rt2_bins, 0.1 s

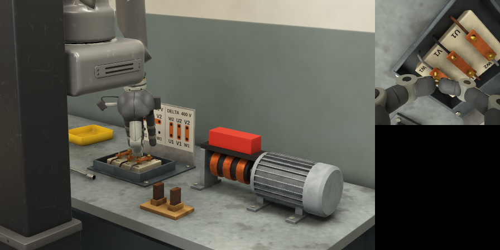R 446 217 67, 5 -2 -100, 78 63 3, 2, tips 0 -15 158, 30 100 174, 0 11 161, -30 100 174. Base. Camera -714 -910 573, 74 62 -26, 64 -77 1

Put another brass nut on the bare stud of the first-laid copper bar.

0 128 128 128 128 128 128 254 128 128 128 128 128 128 128 128 128 128 128 128 128 128 128
